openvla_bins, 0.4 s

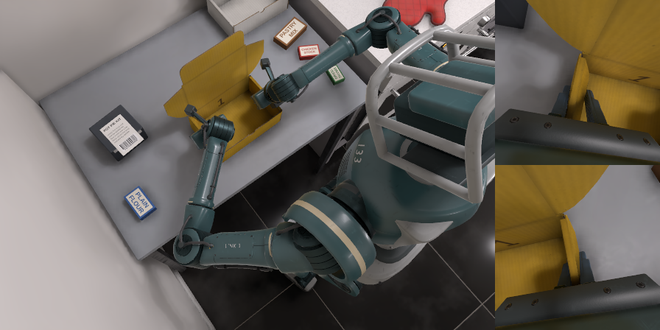R 40 -221 1246, -30 -6 95, 79 -58 21, 9. L -134 -97 1188, -30 -4 95, 78 -59 22, 29. Base. Camera 1121, 1 -34 -94

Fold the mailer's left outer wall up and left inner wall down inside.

128 128 128 128 128 128 0 121 134 128 128 127 128 32 128 128 128
